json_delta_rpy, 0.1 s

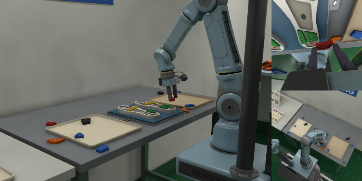R 370 -30 76, -19 -2 -98, 10 -100 0, 40. Base. Camera -365 1087 382, 63 -75 -20, -76 -65 0

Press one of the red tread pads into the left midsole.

{"arm": {"position": {"x": -6.6, "y": 9.8, "z": -3.3}, "rotation": {"roll": 0.1, "pitch": 0.1, "yaw": 1.4}, "grip": 0.42}}
